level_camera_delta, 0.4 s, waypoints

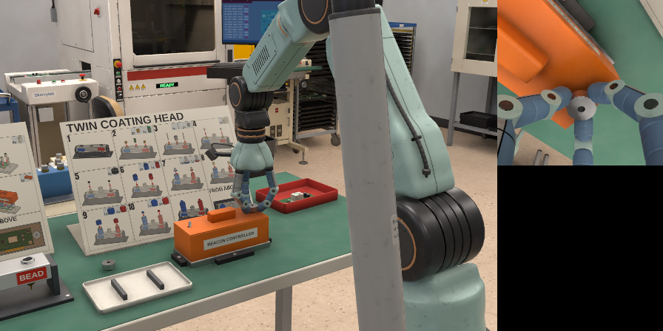R 7 445 1166, 1 100 0, 68 0 74, 20, tips 0 -17 146, 18 6 146, -14 12 145. Base. Camera 1394, 0 29 96, 100 0 0

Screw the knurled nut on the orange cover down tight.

R499499501500573500484t500507497i487502495m505487495 B500500500
